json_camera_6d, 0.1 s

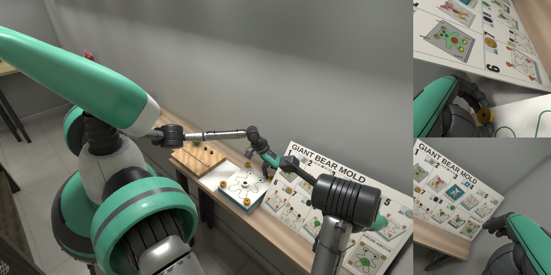R 263 190 467, 3 80 60, 83 -35 42, 96, tips 15 -12 123, 21 106 124, 4 106 125, -13 107 122, -28 104 102. L 279 175 991, 4 79 61, -89 -25 38, 21, tips 16 -30 124, 23 -67 125, 6 -66 125, -9 -40 59, -21 -40 53. Base. Camera 810, -3 -80 -60
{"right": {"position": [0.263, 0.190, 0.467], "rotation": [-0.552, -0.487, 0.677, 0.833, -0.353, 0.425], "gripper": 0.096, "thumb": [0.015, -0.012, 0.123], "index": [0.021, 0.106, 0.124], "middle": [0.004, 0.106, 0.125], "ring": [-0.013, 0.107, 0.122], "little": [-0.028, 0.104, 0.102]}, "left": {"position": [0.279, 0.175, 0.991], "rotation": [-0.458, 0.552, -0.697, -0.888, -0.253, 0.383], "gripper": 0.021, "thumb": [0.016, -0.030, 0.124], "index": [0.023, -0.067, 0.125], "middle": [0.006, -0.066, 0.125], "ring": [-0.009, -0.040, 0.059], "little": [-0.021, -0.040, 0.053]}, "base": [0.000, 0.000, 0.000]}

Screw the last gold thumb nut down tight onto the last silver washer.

{"right": {"position": [0.263, 0.191, 0.466], "rotation": [-0.552, -0.487, 0.677, 0.833, -0.353, 0.425], "gripper": 0.096, "thumb": [0.015, -0.012, 0.123], "index": [0.021, 0.106, 0.124], "middle": [0.004, 0.106, 0.125], "ring": [-0.013, 0.107, 0.122], "little": [-0.028, 0.104, 0.102]}, "left": {"position": [0.279, 0.176, 0.990], "rotation": [-0.382, 0.564, -0.732, -0.924, -0.206, 0.324], "gripper": 0.023, "thumb": [0.016, -0.029, 0.124], "index": [0.023, -0.068, 0.125], "middle": [0.006, -0.067, 0.124], "ring": [-0.009, -0.040, 0.060], "little": [-0.021, -0.040, 0.055]}, "base": [0.000, 0.000, 0.000]}
